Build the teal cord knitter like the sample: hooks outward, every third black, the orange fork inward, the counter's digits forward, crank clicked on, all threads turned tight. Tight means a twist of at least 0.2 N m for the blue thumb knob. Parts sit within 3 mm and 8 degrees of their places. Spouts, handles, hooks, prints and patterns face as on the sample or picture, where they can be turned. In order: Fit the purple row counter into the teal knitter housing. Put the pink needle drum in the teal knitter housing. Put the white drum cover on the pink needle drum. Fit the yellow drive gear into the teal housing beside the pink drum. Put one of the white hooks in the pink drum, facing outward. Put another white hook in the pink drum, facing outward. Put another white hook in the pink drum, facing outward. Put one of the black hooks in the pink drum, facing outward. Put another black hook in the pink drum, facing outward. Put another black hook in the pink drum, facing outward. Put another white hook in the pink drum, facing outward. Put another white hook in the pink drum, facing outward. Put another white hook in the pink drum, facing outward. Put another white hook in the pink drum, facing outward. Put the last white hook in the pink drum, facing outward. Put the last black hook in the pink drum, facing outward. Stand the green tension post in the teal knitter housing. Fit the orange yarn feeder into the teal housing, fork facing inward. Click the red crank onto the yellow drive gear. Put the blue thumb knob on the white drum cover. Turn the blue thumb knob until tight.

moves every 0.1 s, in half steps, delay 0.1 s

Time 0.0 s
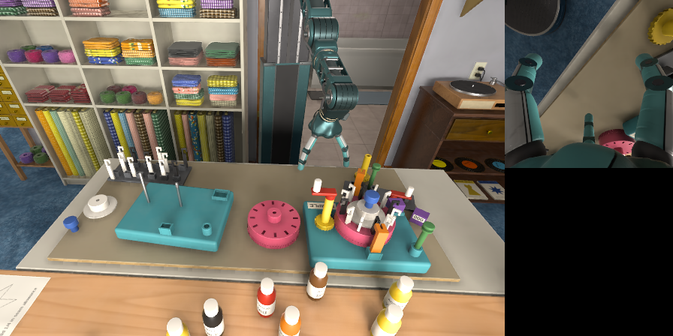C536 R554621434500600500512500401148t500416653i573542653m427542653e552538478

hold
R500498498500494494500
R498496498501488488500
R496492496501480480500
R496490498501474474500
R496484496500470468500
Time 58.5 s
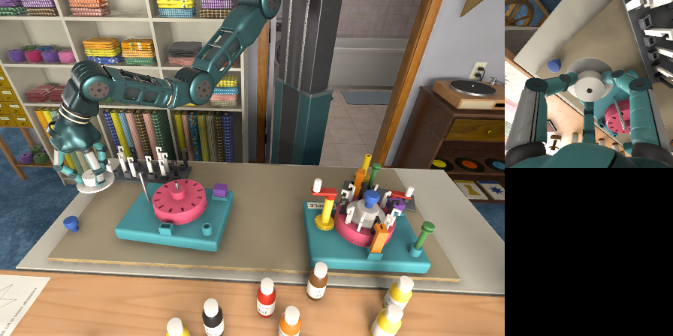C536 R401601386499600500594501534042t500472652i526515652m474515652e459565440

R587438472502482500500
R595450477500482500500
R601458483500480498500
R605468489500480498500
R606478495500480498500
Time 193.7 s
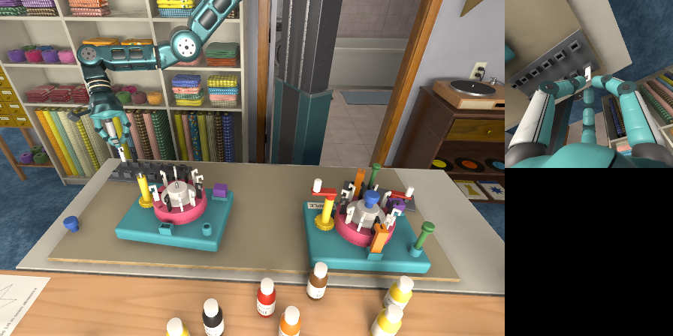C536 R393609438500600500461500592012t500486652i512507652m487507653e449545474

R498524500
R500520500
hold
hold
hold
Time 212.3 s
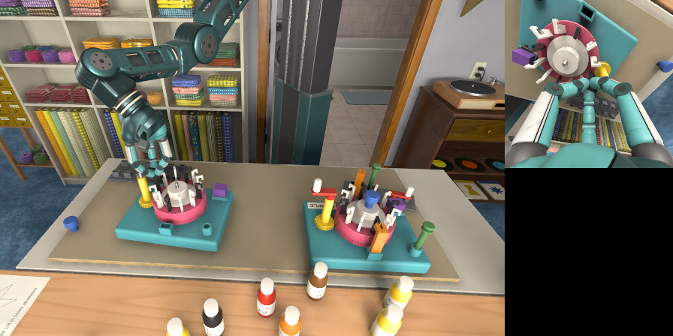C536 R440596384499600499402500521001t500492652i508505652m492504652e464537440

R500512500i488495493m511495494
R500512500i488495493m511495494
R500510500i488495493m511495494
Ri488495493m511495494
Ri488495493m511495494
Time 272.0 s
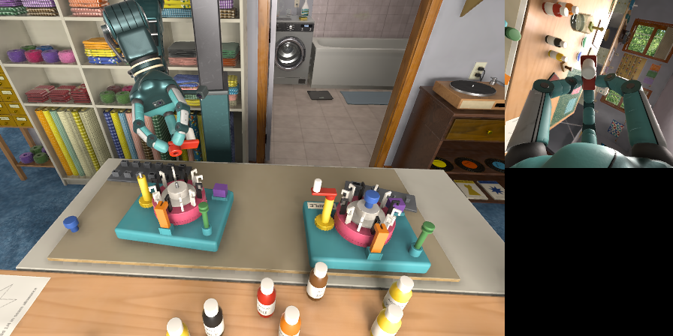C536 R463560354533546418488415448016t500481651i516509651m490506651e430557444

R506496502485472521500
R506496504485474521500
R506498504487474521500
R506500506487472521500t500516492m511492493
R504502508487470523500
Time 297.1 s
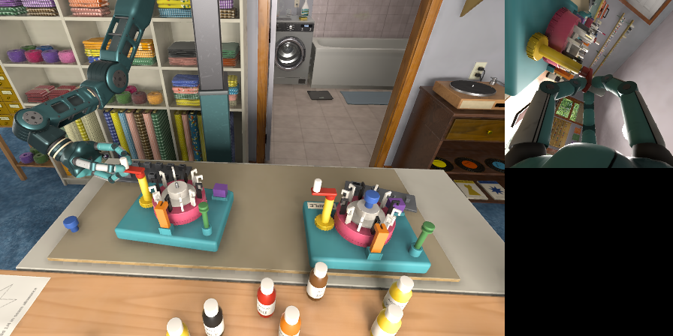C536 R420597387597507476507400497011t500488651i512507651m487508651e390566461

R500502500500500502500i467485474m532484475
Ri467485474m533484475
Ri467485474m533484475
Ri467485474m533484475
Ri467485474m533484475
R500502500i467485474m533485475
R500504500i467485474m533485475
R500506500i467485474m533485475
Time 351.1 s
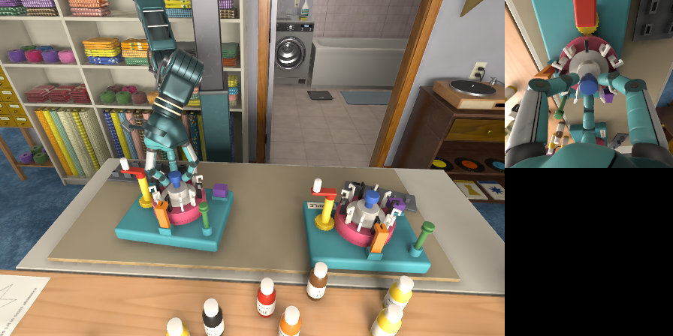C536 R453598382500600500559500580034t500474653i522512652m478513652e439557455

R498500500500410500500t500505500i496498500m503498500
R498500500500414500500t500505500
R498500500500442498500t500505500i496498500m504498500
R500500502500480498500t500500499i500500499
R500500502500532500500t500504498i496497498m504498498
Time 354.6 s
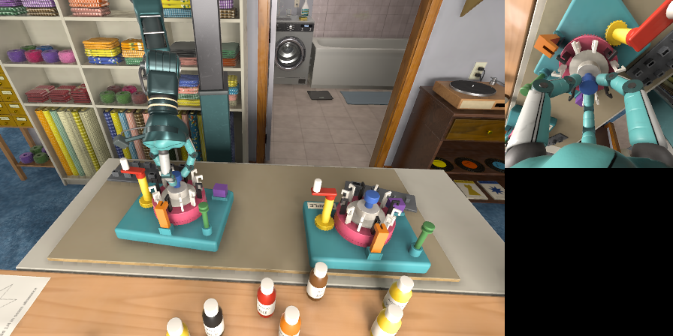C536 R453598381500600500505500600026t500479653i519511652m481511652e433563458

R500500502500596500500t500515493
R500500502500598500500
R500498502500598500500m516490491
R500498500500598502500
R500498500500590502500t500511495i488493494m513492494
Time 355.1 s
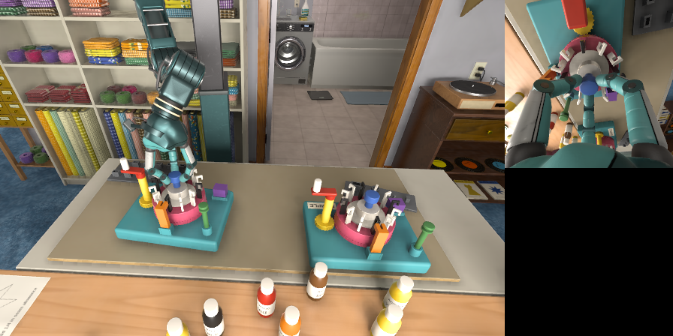C536 R453598381500600500580500560025t500480652i518510652m482510652e440554453

R500498502500556500500t500504498i496497498m504497498
R500498502500518500500t500499500i501500500m499500500
R500498500500496500500t500499500m499501500
R500500500500486500500t500498500i501501500m499501500
R500500500500458500500t500498500i502501500m498501500
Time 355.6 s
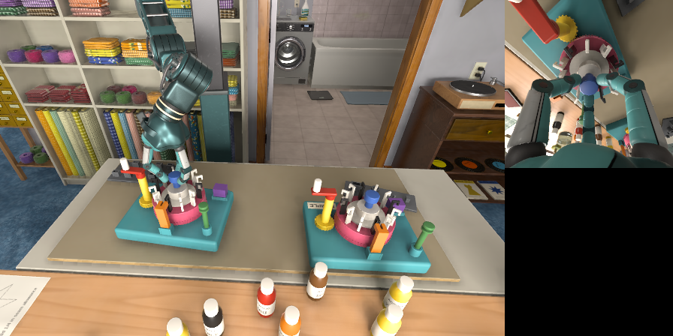C536 R453598381499600500594501534029t500477653i520511652m480511652e443545448

R500500500500428500500t500497500i503502500m497502500
R500500502500410500500m498501500
R500500502500408500500t500498500i501501500
R498500502500408500500m499500500
R498500500500408500500t500504500i498499500m502499500
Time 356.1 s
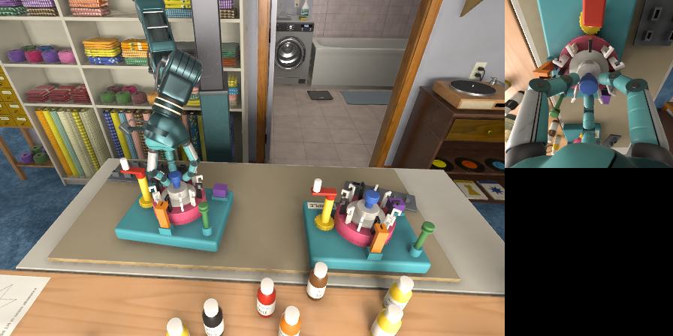C536 R453598382499600500552500585035t500474653i523513652m478513652e439557455

R498500500500410500500t500506500i496498500m504498500
R500500500500416500500
R500500500500442500500t500501499i496498500m504498500
R500500502500478498500t500500499i496498500m499500500
R500500502500532498500t500507497i494497497m506497497
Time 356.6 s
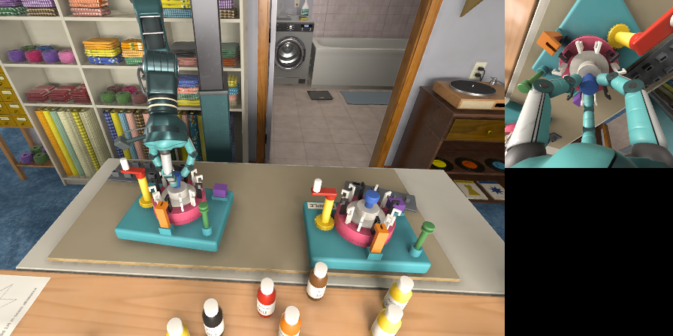C536 R453598381499600500489500599028t500478653i520511653m481511653e432564458

R500500500500574500500t500513496i488493494m512493494
R502500500500594500500t500516494i486492492m517490492
R502500502500598500500t500515493i484491491m517490491
R500500502500598500500
R500500500502598502500
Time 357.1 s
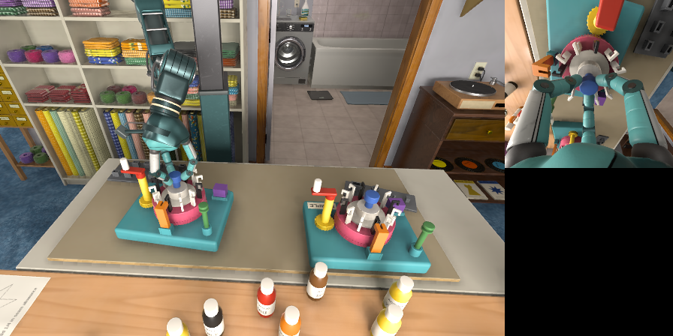C536 R453598381500600500554500584025t500479652i518510652m482510652e437560456

R502500500502596502500
R502498500500590502500t500511496i488493494m513492494
R500498502500556500500t500504498i496497498m504497498
R500498500500520500500t500499500i501500500m499500500
R500500500500498500500m499501500
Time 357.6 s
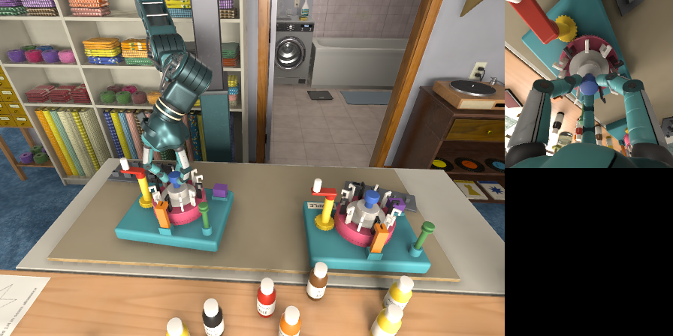C536 R453598381500600500595500531026t500479652i519511652m481511652e443545448

R500500500500486500500t500499500i501501500m498501500
R500500502500456500500t500498500i502501500m498501500
R500500500500426500500t500497500i503502500m497502500
R500502500500412500500i502501500m498501500
R500500500500410500500t500498500
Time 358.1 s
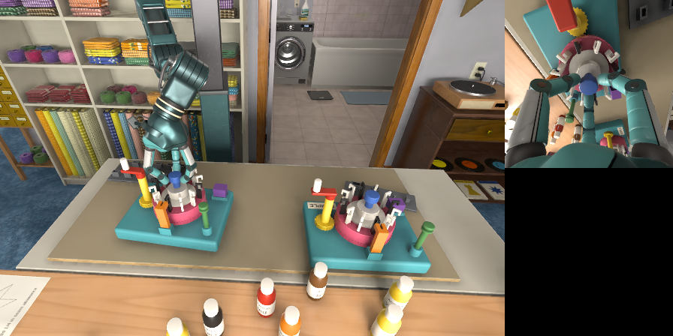C536 R453598381500600500577500564033t500475653i522513652m478513652e441552452

R498500502500408500500
R498498502500408500500t500503500i498499500m502499500
R498500500500408500500t500505500i496498500m504498500
R500500500500414500500t500505500
R500500500500442500500t500501500i496498500m504498500
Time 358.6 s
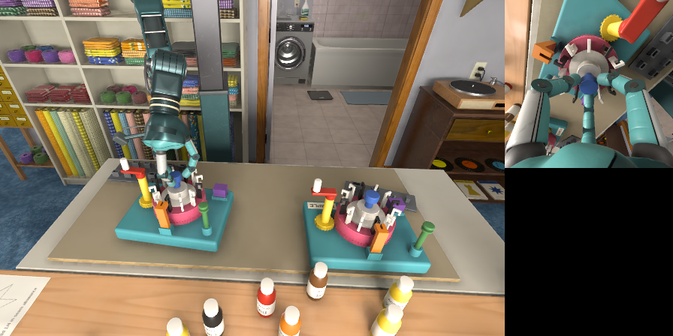C536 R453598381499600500506500600029t500477653i520512652m480512652e434562458

R500500502500480498500t500501500i499500500m501500500
R500500502500532498500t500507497i493496497m507496497
R500500500500574500500t500512495i487492493m513493493
R500500500500594500500t500514494i485491492m515491492
R500500500500596500500t500514494i484491492m516491492
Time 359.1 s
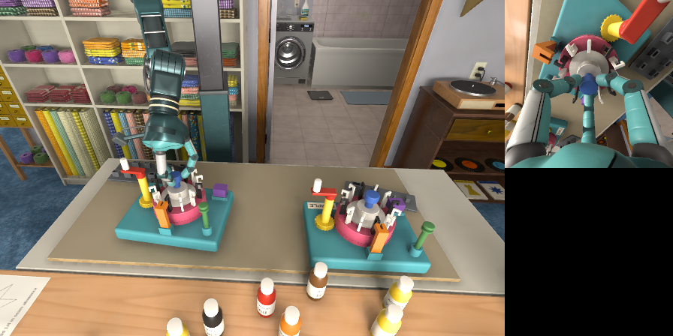C536 R453598381500600500522500598025t500479652i518511652m482510652e434563458

R500500500500598502500t500515493i484490491m516491491
R500498500500598502500
R500498500500598500500
R500498500500590500500
R500498502500558500500
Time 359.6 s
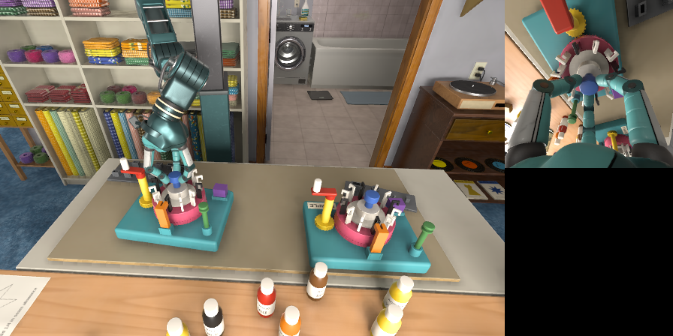C536 R453598381500600500589500546025t500479652i518510652m482510652e441551451

Rt500512495i486492493m513492494
Rt500510496i489493495m510494495
R500498502500500500500
hold
Rt500508497i492495496m508495496
R500498500500498500500t500503499i497498499m503498499
R500500500500496500500t500499500i501500500m499500500
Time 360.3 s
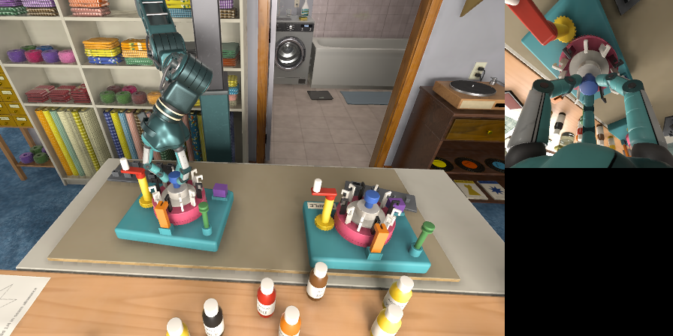C536 R453598381500600500595500530025t500479652i518511652m482510652e443544447

R500500500500492500500t500499500m499501500
R500500502500486500500t500498500i501501500m498501500
R500500500500458500500t500498500i502501500m498501500
R500500500500428500500t500497500i503502500m497501500
R500500502500412500500m498501500
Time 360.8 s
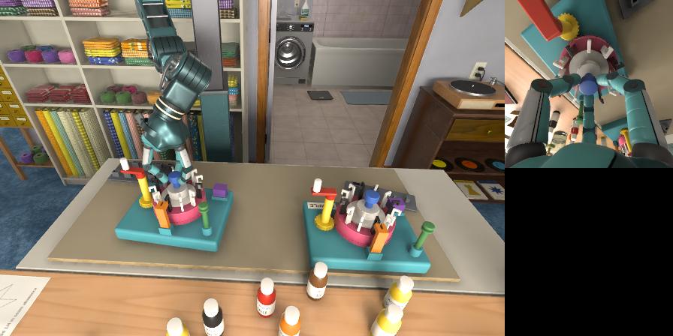C536 R453598381500600500590500544031t500476653i520512652m480512652e442548449

R498500502500408500500i501501500
R498500502500408500500
R500500500500408500500t500504499i498499500m502499500
R500500500500408500500t500506499i496498500m504498500
R498500500500414498500
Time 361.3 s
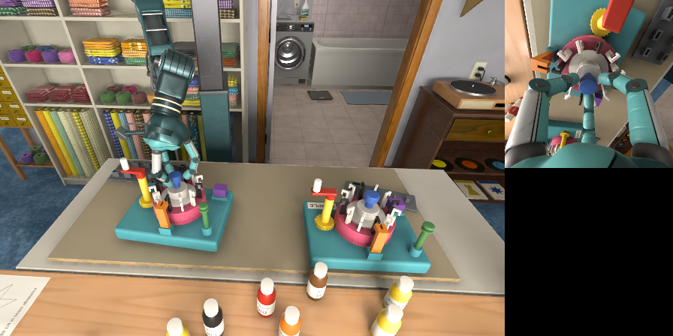C536 R453598382499600500530500596034t500475653i522513652m478513652e436561457

R498500500498444498500t500499500i496498500m504498500
R500500502500480500500i496497500m500500501
R500500502500532500500t500505498i494497497m506496497
R500500500500572500500t500510496i489494494m511493494
R502502500500592500500
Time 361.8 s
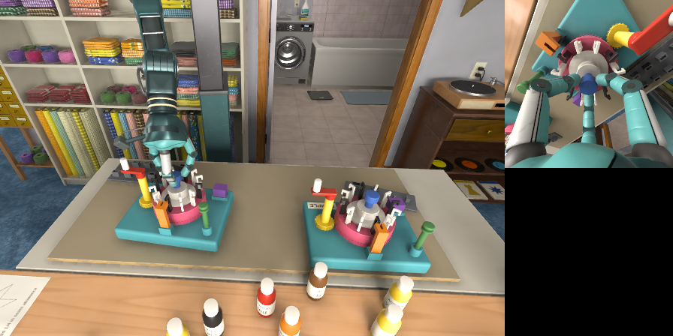C536 R452598382500600500498500600028t500477652i518510653m481511653e433563458

R502500500500598500500t500510496i489494494m512493494
R502498500500598500500t500511496i487493493m513492493
R500498500500598500500t500512495i485492492m515491492
R500500498500598502500t500514494i484491491m517491491
R500498500500590502500t500510496i488493494m513493494
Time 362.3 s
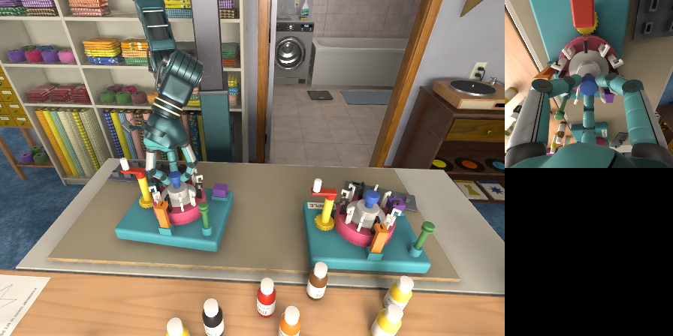C536 R453598382501600500574500567025t500479652i517510652m482511652e440555453

R500498500500556500500t500503499i496498498m504498498
R500498500500518500500t500499500i501500500m499500500
R500498500500498500500t500498500i501501500m499501500
R500500500500486500500t500498500i501501500m498501500
R500500500500456500500t500498500i502501500m498501500
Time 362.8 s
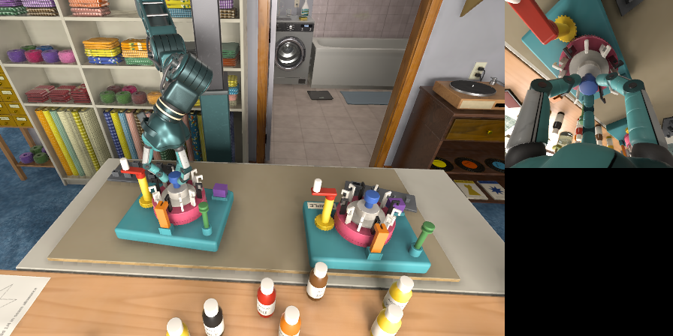C536 R453598382499600500595501532029t500477652i519511652m480511652e443545448

R500502500500426500500t500498500
R498500502500412500500t500499500
R498500502500410500500i501501500m499501500
R500500500500408500500t500499500i502501500
R500500500500408500500t500502500i498499500m502499500
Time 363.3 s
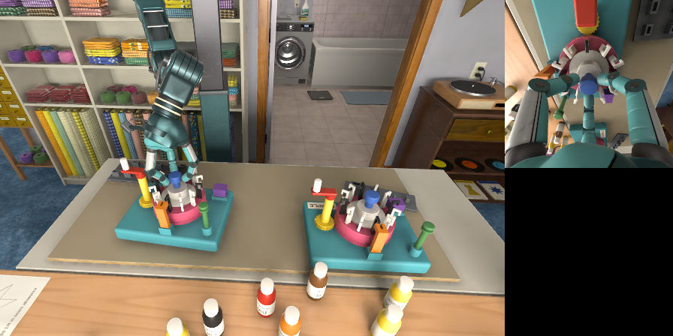C536 R453598382500600500559500580033t500475652i521512652m478513652e439557455

R498500500500408500500t500504500i497498500m504498500
R498500500500414500500
R498500500500444500500t500504500i496498500m504498500
R500500502500480500500t500501500i499500500m501499500
R500500502500532500500t500505498i493496497m508496497
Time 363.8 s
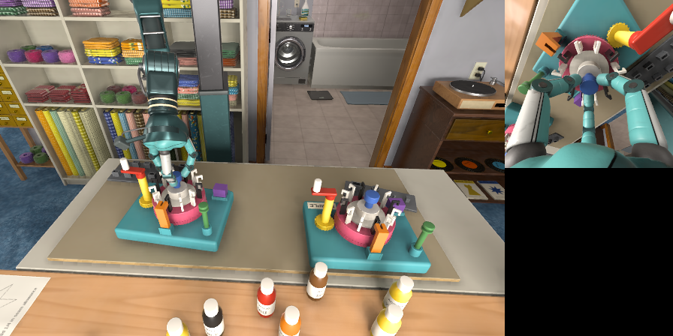C536 R453598381499600500490500600028t500478652i520511652m481511653e432564458

R500500502500574500500t500510495i486492493m514492492
R500500500500594500500t500514494i483490491m518490490
R500500500500596500500t500513494
R500500500500596500500m516491491
R500500500500598500500
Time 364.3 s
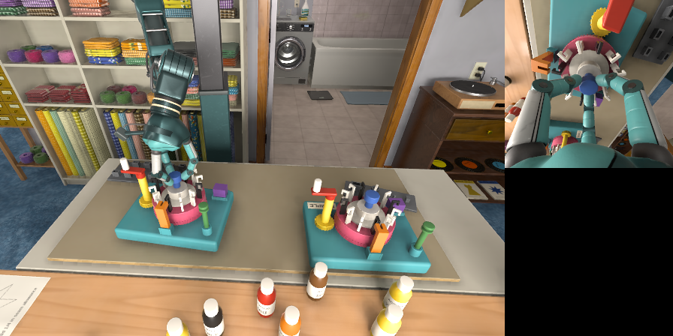C536 R453598381500600500546500589025t500479652i518510652m482510652e437559456

R500498500500598500500
R500498500500590500500t500509496i488493494m512493494
R500498500500556502500t500503499i496498498m504498498
R500498500500518500500t500499500i501500500m499500500
R500498502500496500500t500499500m499501500
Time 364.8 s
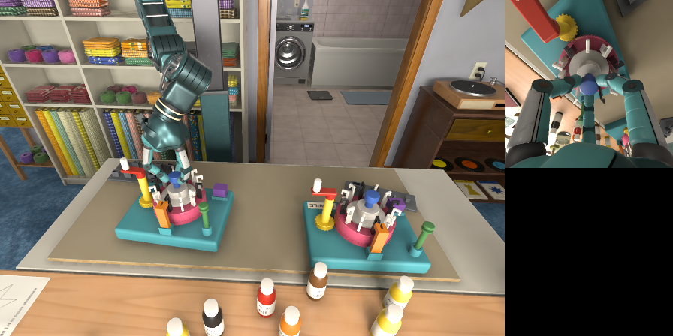C536 R453598381500600500595500532025t500479652i518511652m482510652e443544448

R500500502500486500500t500498500i501501500m499501500
R500500500500458500500t500498500i502501500m498501500
R500500500500428498500t500498500
R498500502500412500500
R498500502500408500500i501501500m498501500
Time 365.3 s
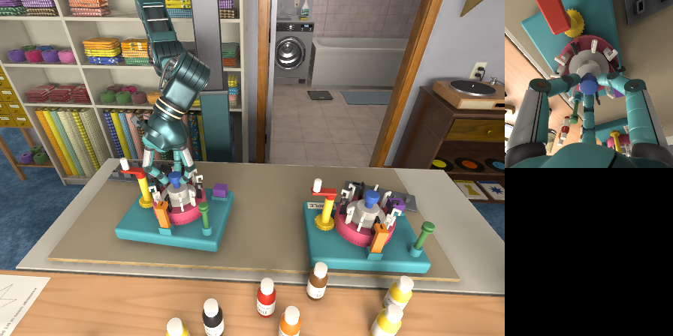C536 R453598381500600500582500557032t500475652i521512652m479512652e441551451

R500500500500408500500t500499500i502501500
R500500500498408500500t500502500i498499500m502499500
R500500500498408500500t500504500i496498500m504498500
R498500500500414500500
R498500500500444500500t500499500i496498500m504498500
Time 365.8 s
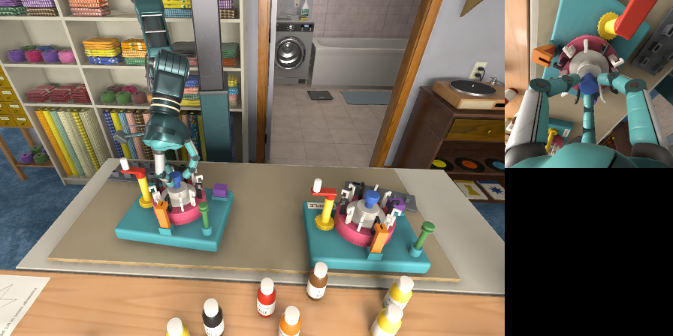C536 R453598382499600500514500599030t500476652i521512652m480512652e434563458

R500500500500480498500t500501500i499500500m501500500
R500500502500530498500t500506498i493496497m507496497
R500500500500572500500t500511496i487492493m513492493
R500502500500594500500
R500500500500598500500t500511495i487492493m514492493
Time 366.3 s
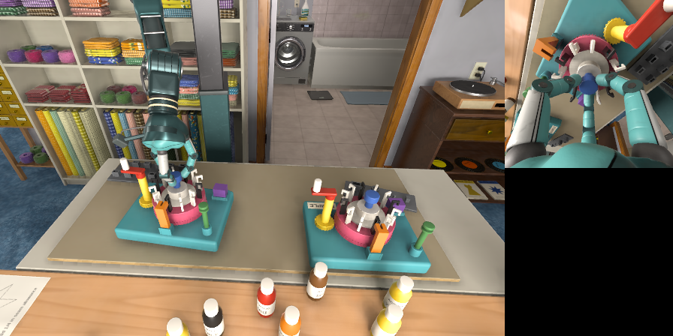C536 R453598381500600500513500599026t500478652i518511652m482511652e434563458

R500500500500598500500t500512495i485491492m515491492
R500500500502598502500t500513494i484491491m517490491
R500500500500598502500
R500500500500590500500
R500498500500558500500
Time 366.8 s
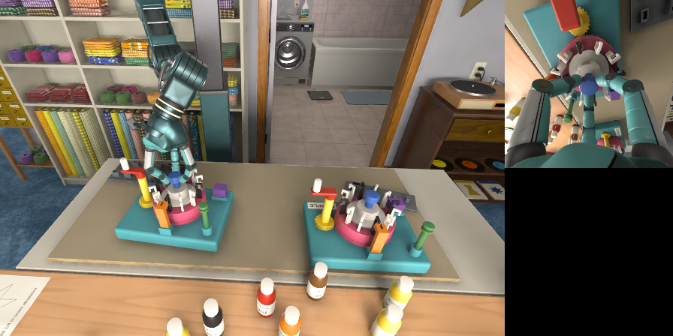C536 R453598381500600500585500553025t500479652i518510652m482510652e442550451

hold
hold
hold
R500498502500498500500t500507497i491495496m508495496
R500500500500496500500t500501500i499500500m501500500
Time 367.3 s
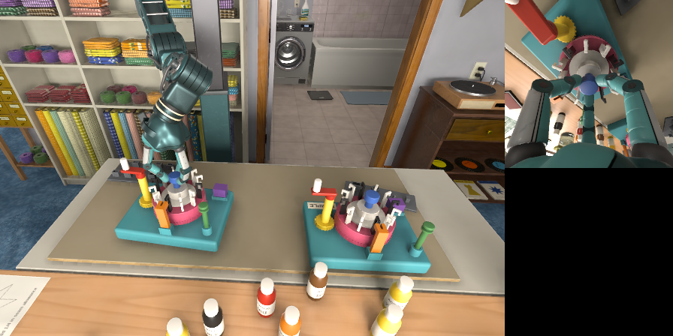C536 R453598381500600500595500530025t500479652i518510652m482510652e443544447

R500500500500494500500t500499500i501500500m499500500
R500500502500486500500t500498500i501501500m499501500
R500500502500458500500t500498500i501501500m498501500
R500500500500428500500t500498500i502501500
R498500500500412500500
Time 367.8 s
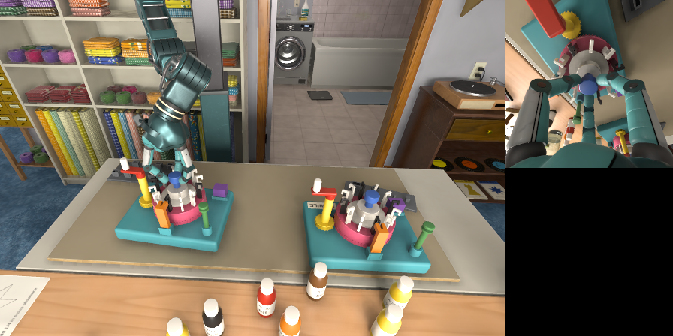C536 R453598382499600500587500550030t500476652i520512652m480512652e442548449

R498500502500408500500m498501500
R498500502500408500500t500499500i502501500m498501500
R500500502500408500500t500502500i498499500m502499500
R500500500500408498500t500504500i496498500m504498500
R500500500500414498500
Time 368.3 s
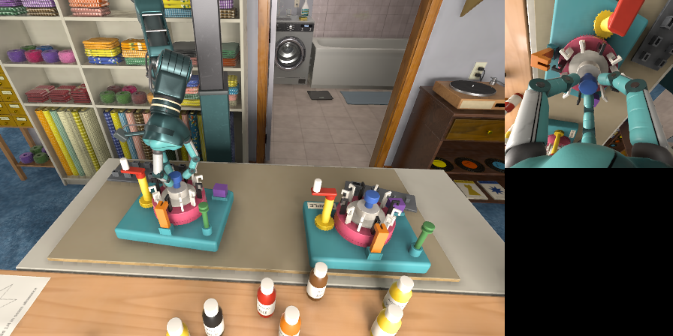C536 R453598382499600500522500598032t500476652i521512652m479512652e436561457

R498500500500442500500t500499500i496498500m504498500
R500500500500480500500t500502499i497498499m503498499
R500500500500532500500t500508497i491495496m509495496
R500500500500574500500t500513495i485491492m516491492
R500500500500594500500t500514494i483490490m518490490
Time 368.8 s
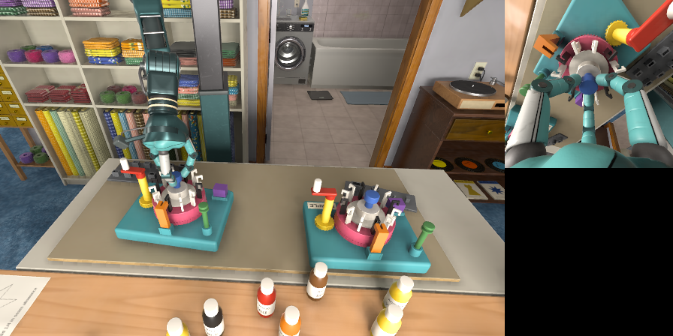C536 R453598382500600500505500600026t500478652i518511652m482511652e433563458

R500500500500596500500
R500500500500596500500
R500500500500598502500
R500500500500598502500i484491491
R500500500500590502500t500510496i488493494m513493493
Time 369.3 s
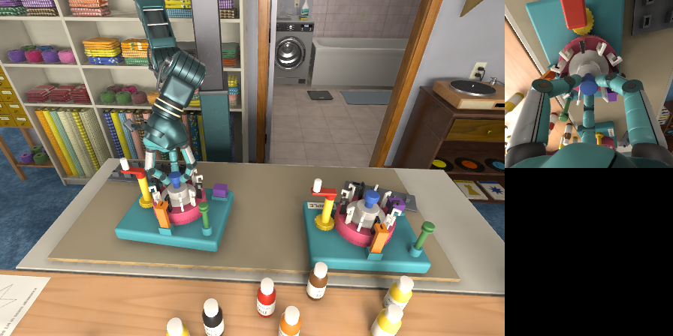C536 R453598382500600500580500561025t500479652i518510652m482510652e440554453

R498498500500556500500t500503499i496498498m505497498
R498500500500518500500t500499500i501500500m499500500
R500500500500498500500t500499500m499501500
R500500500500486500500t500498500i501501500m499501500
R500500500500456500500t500498500i502501500m498501500
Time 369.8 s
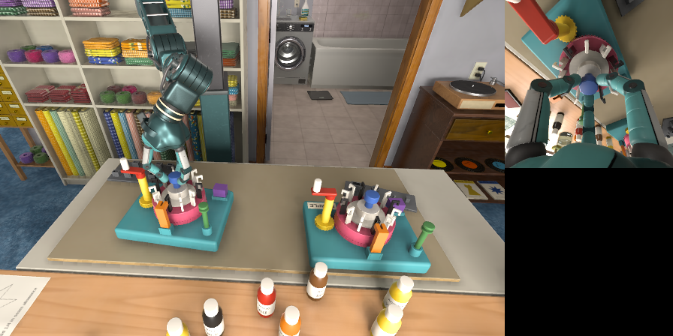C536 R453598382499600500594501533029t500477652i519511652m480511652e443544448

R500500500500426498500t500497500m498501500
R500500502500412500500t500499500
R498500502500410500500t500499500i502501500m498501500
R498500502500408500500m498501500
R500500500500408500500t500502500i498499500m503498500
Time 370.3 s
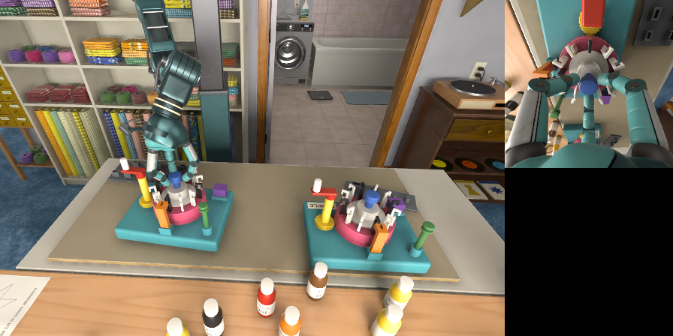C536 R453598382500600500553500585034t500474652i522513652m478513652e439557455

R500500500500408500500t500504500i496498500m504497500
R500500500500414500500t500504500
R498500500498442500500t500502500i496498500m505497500
R498500500500480498500i499499500m502499500
R500500502500532498500t500506498i492496496m508495496
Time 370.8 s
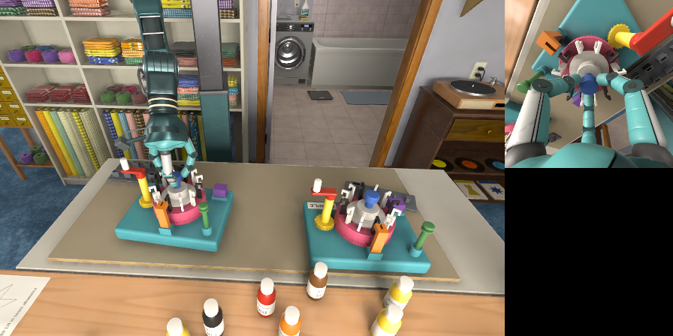C536 R453598381499600499488501599028t500477652i519511653m481511653e432564458

R500500500500574500500t500510496i487493494m513492493
R500500500500594500500i488493494
R500500500500596500500t500511495i487492493m514492492
R500500500500596500500t500512494i486492492m516491491
R500500500500598502500t500513494i484491491m517490490
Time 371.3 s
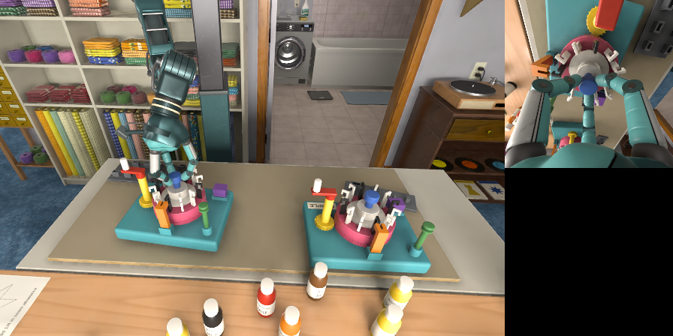C536 R453598382500600500554500584025t500478652i518510652m482510652e437560456

R500500500500598502500
R500498500500590500500t500510496i488493494m513492493
R498498500500556500500t500503499i496498498m504497498
Rt500499500i501500500m499500500
R498498500500498500500m499501500
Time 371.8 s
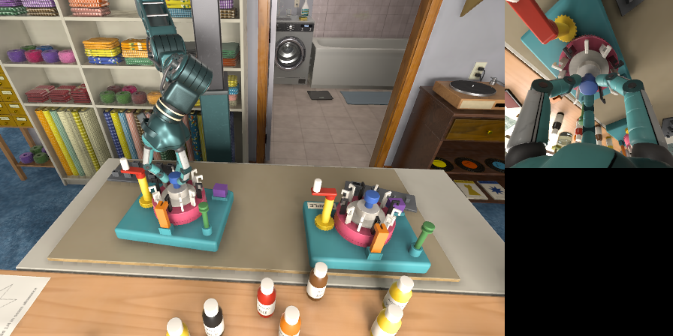C536 R453598382499600500595501531026t500478652i519511652m482511652e443545448

R500500500500486500500t500498500i501501500m499501500
R500500500500456500500t500498500i502501500m499501500
R500500500500426500500t500497500m498501500
R500500502500410500500t500499500
R500500502500408500500t500499500i502501500m498501500
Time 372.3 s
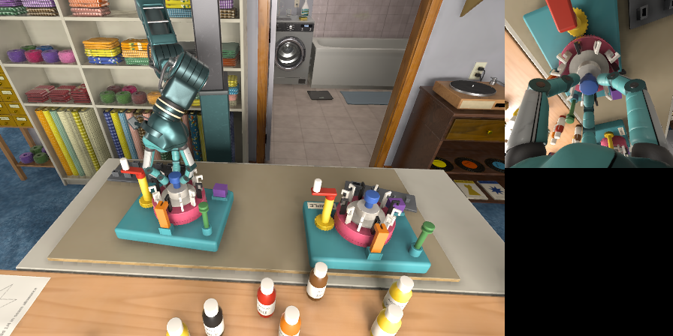C536 R453598381499600500577500564032t500475652i521512652m479512653e441551451

R500500502500408500500t500499500m498501500
R498500500500410500500t500502501i498499501m503498500
R498500500500410500500t500504501i497498501m505497500
R498500500500414498500t500505500i496498500
R498500500500442498500t500506500i495497500m505497500
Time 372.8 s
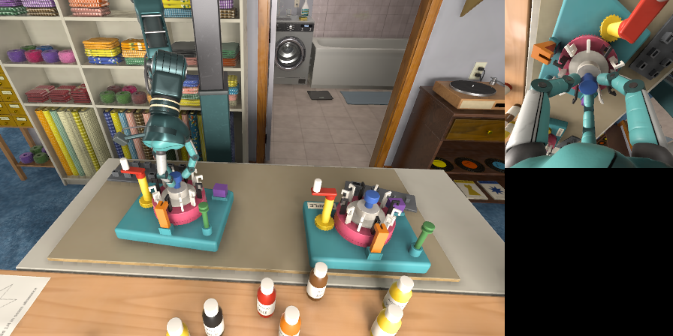C536 R453598382499600500506500600029t500477653i520512653m481511653e434563458

R500500500500480500500t500502499i498499499m502499499
R500500502500532500500t500507497i492495496m509495496
R500502502500574500500t500512494i486492492m516491491
R500500500500594500500t500516493i482490490m519489489
R500500500500596500500t500515493
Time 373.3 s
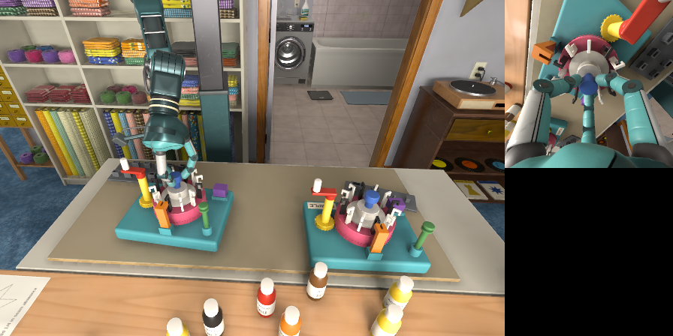C536 R453599382500600500522500598025t500479652i518510652m482510652e434563458

R500500500500596500500
R500498500500596502500
R500498500500598502500
R500498500500590500500
R498498500500558500500
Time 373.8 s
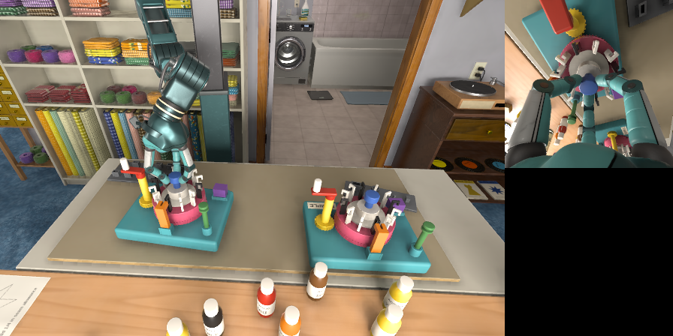C536 R453599382500600500589500546024t500479652i518510652m482510652e442551451

Rt500512495i486492493m515491492
R498498500500504500500t500510496i488494495m513492494
Rt500511495i487493493m515491492
Rt500510496i488494495m513492494
Rt500508497i491495496m510494495
R498498500500498500500t500503499i497498499m503498499
